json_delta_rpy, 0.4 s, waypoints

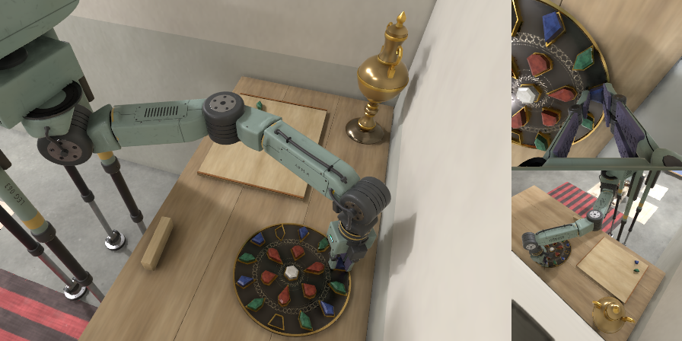R 885 82 29, 0 0 -100, 80 60 0, 21. Base. Camera 862 -340 794, -28 59 -76, 90 43 0

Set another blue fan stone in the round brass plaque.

{"arm": {"position": {"x": -0.2, "y": 0.2, "z": -0.4}, "grip": 0.26}, "base": {"forward": 0.1, "left": 0.0, "turn_left": 0.0}}
